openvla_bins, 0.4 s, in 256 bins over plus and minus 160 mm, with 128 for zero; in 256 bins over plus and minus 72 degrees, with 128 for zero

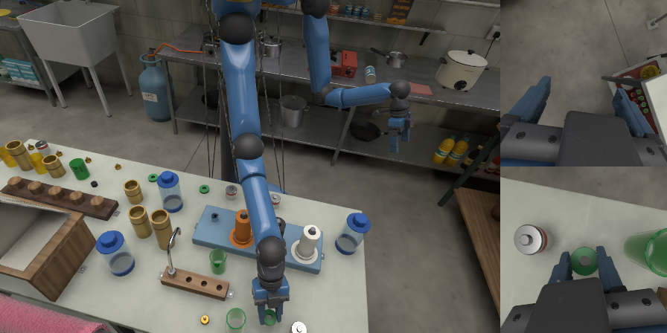R 56 428 811, 1 94 35, -99 7 -15, 38. L 608 -92 1157, 24 87 44, -71 46 -52, 94. Base. Camera 925, 6 -71 -70

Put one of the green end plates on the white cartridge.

130 108 108 128 128 128 77 130 108 109 128 128 128 255 128 128 128
